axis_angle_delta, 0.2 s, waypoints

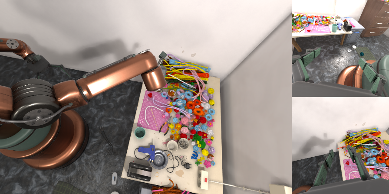R 788 -237 799, 49 53 -69, 73 -69 0, 54. L 314 42 638, 25 -80 -54, -96 -27 -4, 138. Camera 454 -578 1437, 28 32 -91, 83 -56 6

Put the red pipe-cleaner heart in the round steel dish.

right position: 0.0 0.0 -2.7
left position: -0.1 0.0 -2.6
